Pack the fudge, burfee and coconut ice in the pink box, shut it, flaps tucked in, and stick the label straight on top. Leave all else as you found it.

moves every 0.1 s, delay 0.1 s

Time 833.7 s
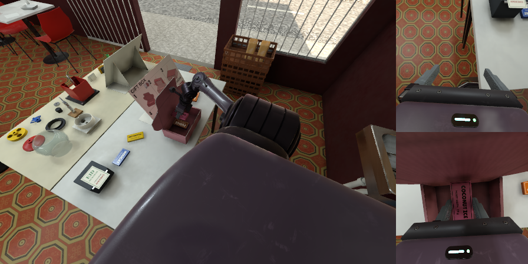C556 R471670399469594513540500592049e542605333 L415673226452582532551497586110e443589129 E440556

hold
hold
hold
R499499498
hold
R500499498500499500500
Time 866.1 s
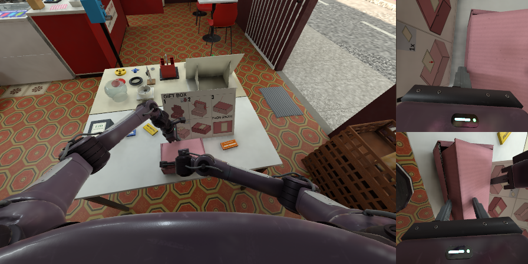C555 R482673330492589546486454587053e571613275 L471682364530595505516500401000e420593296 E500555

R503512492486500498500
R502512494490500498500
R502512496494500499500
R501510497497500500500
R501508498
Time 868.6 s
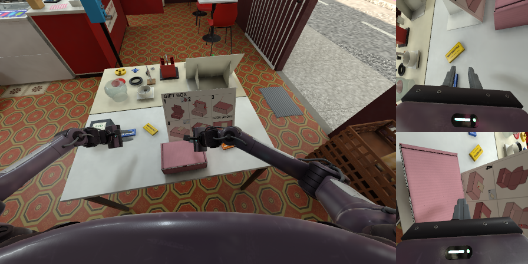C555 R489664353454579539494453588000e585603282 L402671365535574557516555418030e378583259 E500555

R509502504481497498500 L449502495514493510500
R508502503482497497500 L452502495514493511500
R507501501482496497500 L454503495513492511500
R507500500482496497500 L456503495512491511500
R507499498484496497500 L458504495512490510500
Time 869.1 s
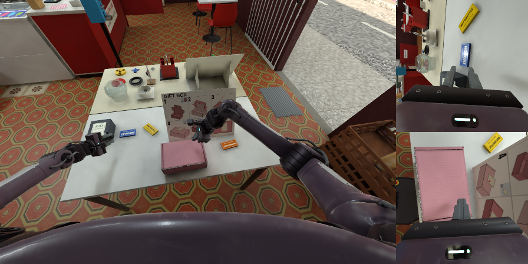C555 R493665356456589507487486598000e574597294 L375673363513562577513576437030e375582249 E500555

R505498498491497498500 L461505495512490510500
R503499498497499499500 L463505494512490510500
L468504494511490509500
L474504495508491508500
L485502497505494505500
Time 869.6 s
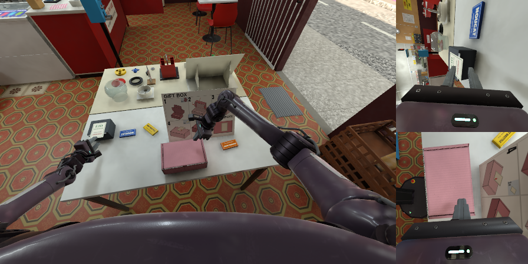C555 R494665356458590494484498599000e566592300 L355676360488545589508589456030e380590246 E500555

L496500499
R501499499
hold
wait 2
L502498499
R502499499
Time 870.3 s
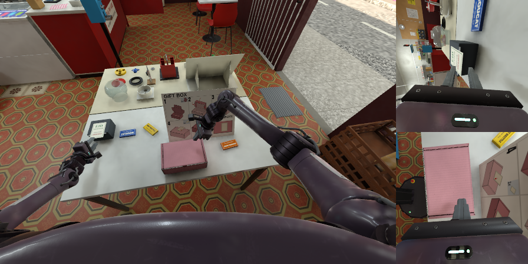C555 R494665356458590495484498599000e566592300 L352676360484542589507591459030e382593247 E500555

hold
R502499498
hold
hold
L499499505
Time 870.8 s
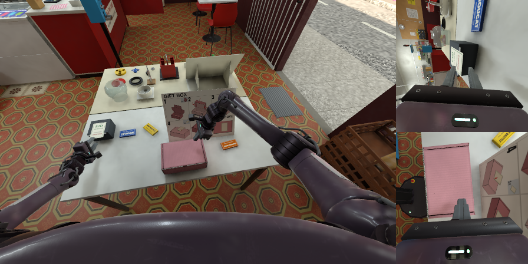C555 R495665356458590495484498599000e566592300 L352676360484542589507591459030e382593247 E500555

L498500511
L498501514
L497502513499501500500
L497501512
L497500510
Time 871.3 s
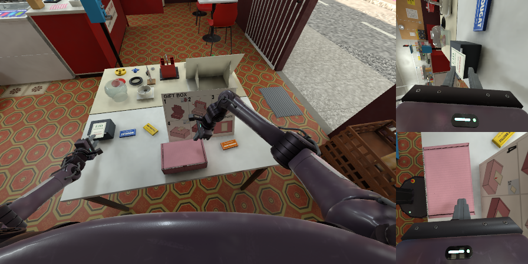C555 R494665356458590495484498599000e566592299 L350678366485542589507591458030e386596254 E500555

L499500505
L501499501
hold
L501498499500500500470
hold
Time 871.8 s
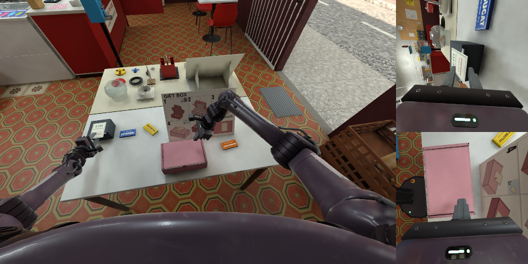C555 R494665356458590495484498599000e566592299 L350678369485543589507590458030e387597256 E500555

hold
hold
hold
hold
hold
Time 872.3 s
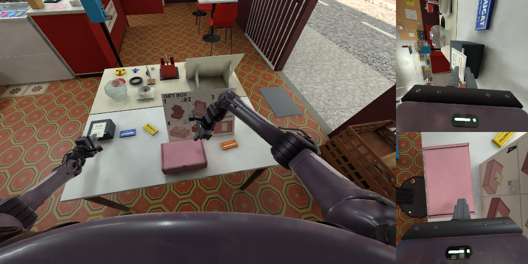C555 R494665356458590495484498599000e566592300 L349678369485543589507590458007e387597256 E500555

hold
hold
hold
hold
L502490497
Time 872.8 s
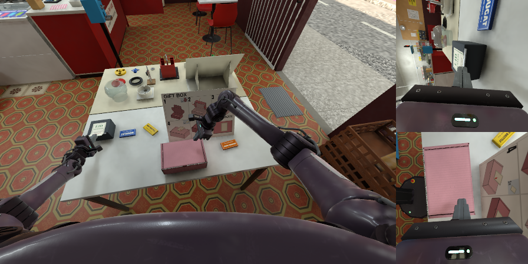C555 R494665356458590495484498599000e566592300 L349677370485541590507591460000e387597256 E500555

L502477497
L502464496499500500500
L505458496
L519462495502500500500e482472487
L533472492
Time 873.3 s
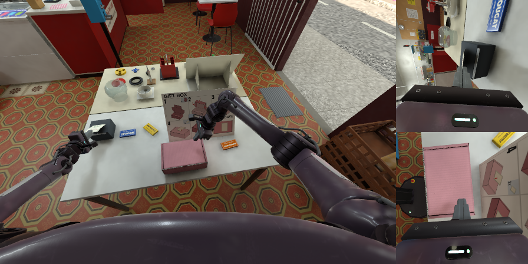C555 R495665356458591495484498599000e567592300 L351662369484542589507591459000e376584247 E500555

L544483490503501500500
L549490488504501501500
L551495487504500501500
L551496487504500501500
L551498487504501501500
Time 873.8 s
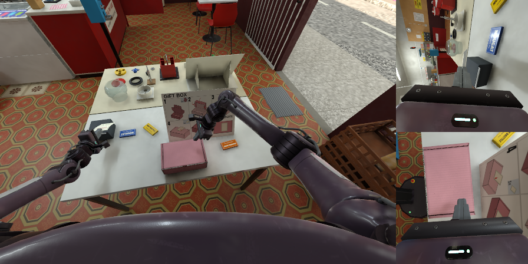C555 R494665356458590495484498599000e566592300 L373655363484538591506593463000e374580242 E500555

L551499487503501500500
L551499487503500500500
L552499487504500501500
L551499487504500501500
L551500486503500500500
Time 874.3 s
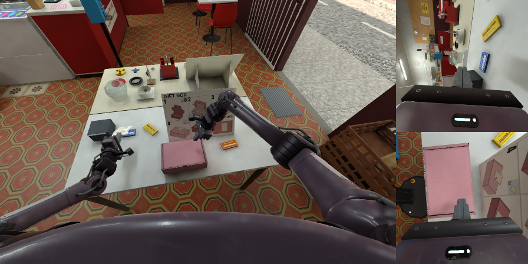C555 R494665356458590495484498599000e566592300 L404655356484531594505595469000e380591239 E500555

L551500487503500500500
L551501487503500501500
L551501487503500501500e526528502
L551501487503500501500
L551501487503500500500
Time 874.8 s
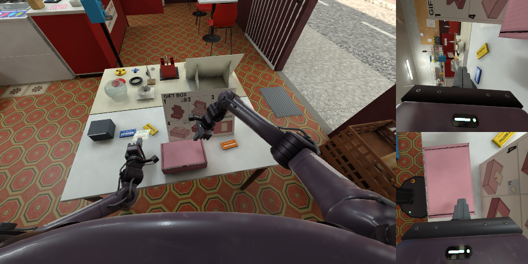C555 R494665356458590495484498599000e566592300 L428656350484527595504596473000e390603239 E500555

L551502487503500500500
L551503487503500501500
L551504487503500501500
L551505487
L550507486502500500500
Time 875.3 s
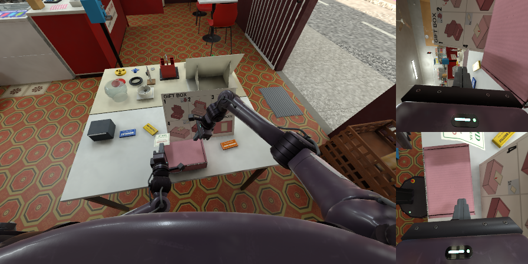C555 R494665356458590495484498599000e565592300 L456657343484522596503598479000e409617238 E500555

L549508487503500500500
L546509488e545511495
L537508490502500500500e538507494
R500499499 L526507492
L513504495
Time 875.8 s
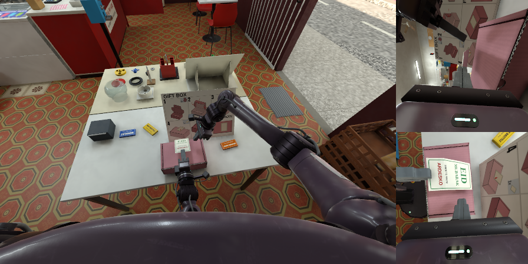C555 R494665356458590495484498599000e565592300 L482662336484518597503598483000e435624236 E500555

hold
L499500499
L499499499500501500500
L500499499
L500500499
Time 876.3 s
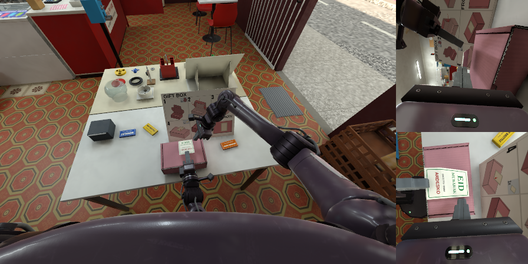C555 R494665356458590495484498599000e565592300 L484663336484517597503598483000e435624236 E500555

L499505500
R498500498 L499510501
R490501497 L499512500
R482502496 L499512498
R477502494 L500512496
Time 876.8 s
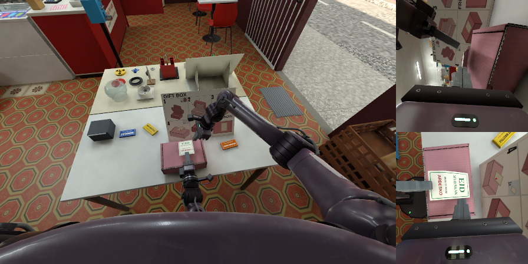C555 R491666355458590495484498599000e562592300 L484667336484517597503598483000e437625236 E500555

R476503494 L500511495
R477506494 L501510494
R480508495 L501510495
R488513496 L501506497
R496516498 L500501498
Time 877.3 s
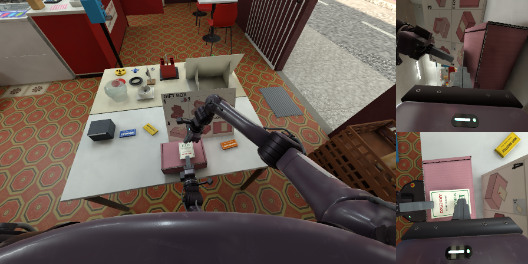C555 R479669353458590495484498599000e554593300 L484674334484517597503598483000e440625235 E500555

R500515499
R501513499
R500510499
R500507498
R501504499
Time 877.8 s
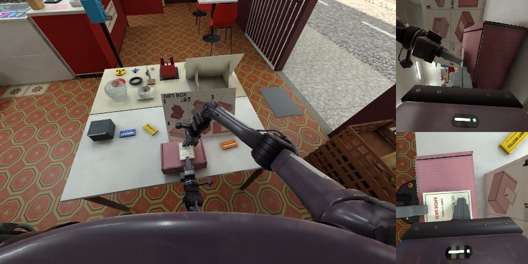C555 R479677353458590494484498599000e551593300 L484674334484518597503598483000e440625235 E500555

R501503499500500499500 L500500499
hold
hold
hold
hold
L499500499
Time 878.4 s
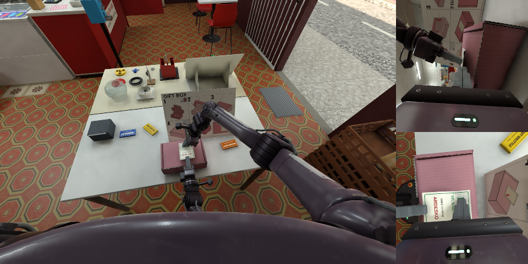C555 R479677353458591494484499599000e550593300 L484674334484518597503598483000e440625236 E500555

hold
L498500500
hold
hold
L499499500500499500513
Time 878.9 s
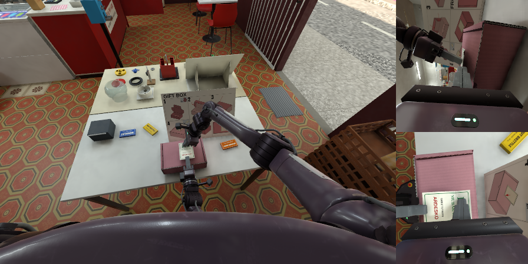C555 R479677353458591494484498599000e550593300 L484674334485517597503598483000e440625236 E500555

hold
hold
hold
L500499499
L501498493
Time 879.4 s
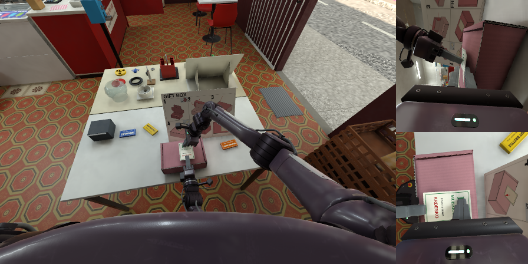C555 R479677354458591495484498599000e550593300 L484674334484518597503598483013e440625236 E500555

L502496486e503499485
L504496479e506498477
L504497477e507498478
L504499477e507497479
L504503479499500500500e507497480
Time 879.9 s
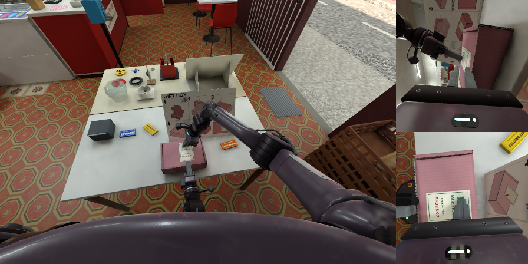C555 R479677354458591495484498599000e550593300 L486673325484518597503598483013e441624227 E500555

L503513486495500500500e507498488
L500523494492500499500
L499524501492500499500
L499520505494500499500
L499511508496500499500
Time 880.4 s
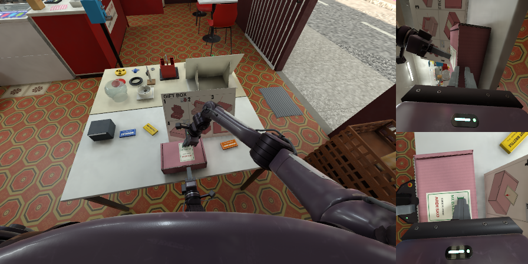C555 R479677353458591494484498599000e550593300 L486683322484529594504596472013e445623223 E500555

R501501498 L498504509
R501501495 L499501506
R501501492
R502501489
R502502489
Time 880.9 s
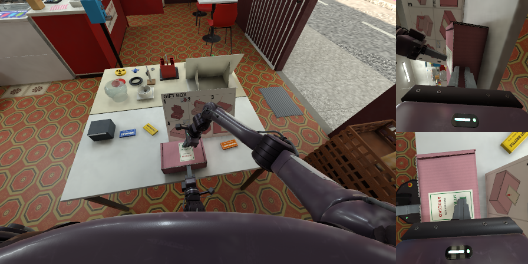C555 R479677351458591495484498599000e553595299 L486684324484530594505595470013e445623224 E500555

R502502488
R502502487
R502502484
R503502482
R503502480
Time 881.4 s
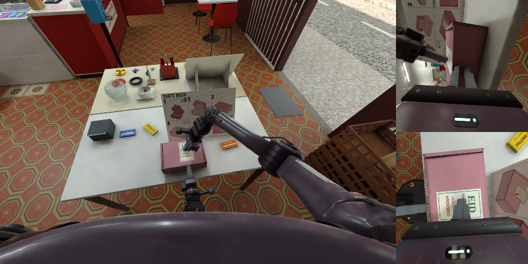C555 R480678345458591495484498599000e559599296 L486684324484530594505595470013e445623224 E500555

R503502481
R503502481
R503502482
R502502482
R502502481
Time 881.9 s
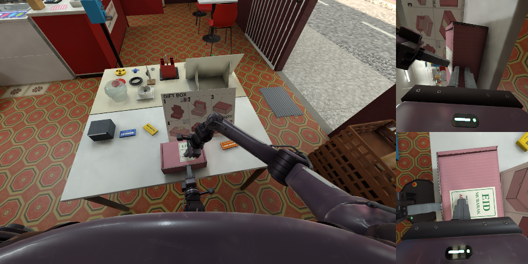C555 R482678338458591495484498599000e564602292 L486684324484530594505595470013e445623224 E500555

R503502481
R502502483
R501502489
hold
hold
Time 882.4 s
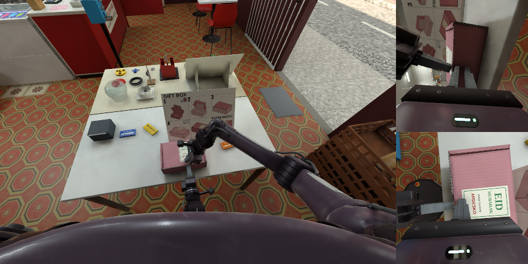C555 R483678331458591495484498599000e569605288 L486684324484530594505595470013e445623225 E500555

hold
R500491498 L499499492499500500540
R502480499500500500540 L498498484499500500540
R507472503502500501540 L494495480497500500540
R517472503504500501540 L489492481495500499540
R530478506506500501540 L483489482492500499540
